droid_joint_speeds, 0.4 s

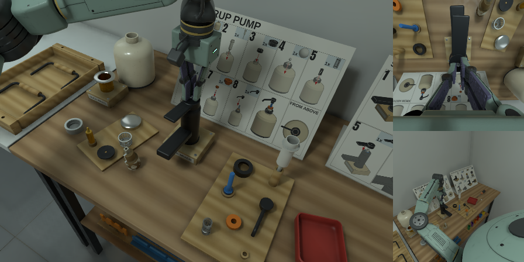R joints -27 109 81 75 -106 -103 -59, 787 -128 183, 0 1 -100, -12 99 1, 8. Torso joints 620. Camera 384 -428 589, 56 39 -73, 62 -78 5

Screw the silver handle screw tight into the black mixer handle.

[0.03, -0.12, -0.15, 0.02, 0.14, -0.11, 2.14, 1.00, 0.003]
